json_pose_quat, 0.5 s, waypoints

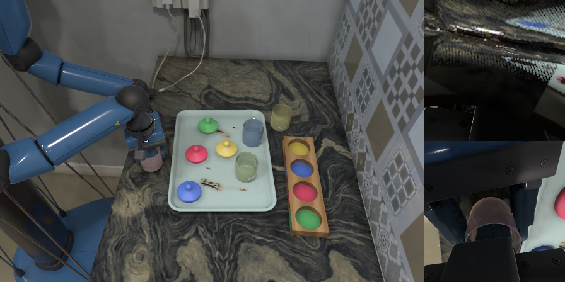R 373 42 21, 7 2 -100, 94 34 7, 5. L 368 41 42, 33 -91 -24, 94 34 0, 58. Base. Camera 588 -516 752, -6 66 -75, 100 8 -1
{"right": {"position": [0.373, 0.042, 0.021], "rotation": [0.020, 0.574, 0.818, 0.029], "gripper": 0.005}, "left": {"position": [0.368, 0.041, 0.042], "rotation": [0.504, 0.452, 0.647, -0.352], "gripper": 0.058}, "base": [0.000, 0.000, 0.000]}

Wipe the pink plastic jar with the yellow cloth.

{"right": {"position": [0.361, 0.041, 0.019], "rotation": [-0.030, 0.573, 0.819, -0.024], "gripper": 0.001}, "left": {"rotation": [0.504, 0.452, 0.646, -0.352], "gripper": 0.048}}
